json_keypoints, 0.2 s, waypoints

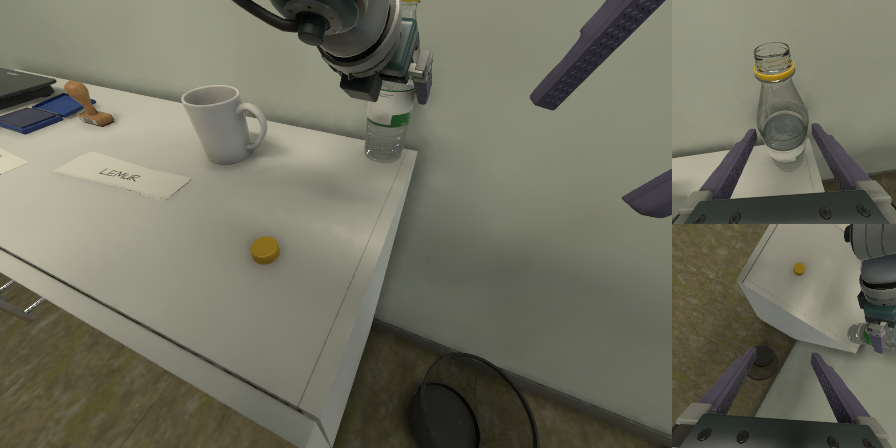R 348 -52 168, 1 28 -96, 90 41 13, 80. L 547 105 105, 83 -5 -55, -6 -100 -1, 80. Camera 173 31 231, 63 26 -73, 39 -92 0
{"right": {"points": [347.1, -85.4, 283.0, 302.8, -72.2, 161.5, 393.0, -30.9, 174.3]}, "left": {"points": [446.8, 111.3, 171.8, 543.4, 55.6, 104.8, 549.8, 155.4, 105.7]}}

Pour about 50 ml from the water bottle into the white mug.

{"right": {"points": [347.2, -85.6, 283.5, 302.8, -72.3, 162.0, 393.0, -31.1, 174.7]}, "left": {"points": [466.2, 110.6, 154.2, 561.8, 54.4, 86.3, 568.8, 154.1, 87.4]}}
